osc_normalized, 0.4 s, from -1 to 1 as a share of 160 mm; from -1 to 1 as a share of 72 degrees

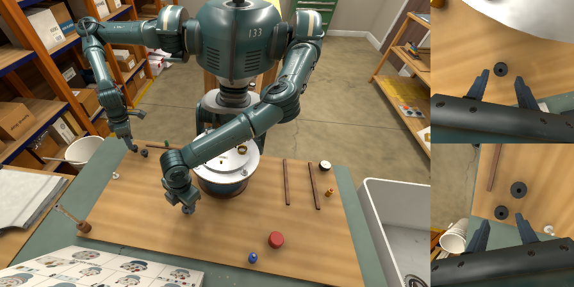R 276 -391 77, 1 0 -100, 87 49 1, 49. L 507 -96 76, 0 0 -100, 51 86 1, 49. Base. Camera 774 51 676, -67 -12 -74, -16 99 -1

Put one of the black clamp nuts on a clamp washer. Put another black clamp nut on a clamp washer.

[-0.013, 0.021, -0.141, 0.003, 0.006, -0.002, 0.30, -0.018, -0.009, -0.137, 0.000, 0.000, 0.000, 0.30, 0.000, 0.000, 0.000]
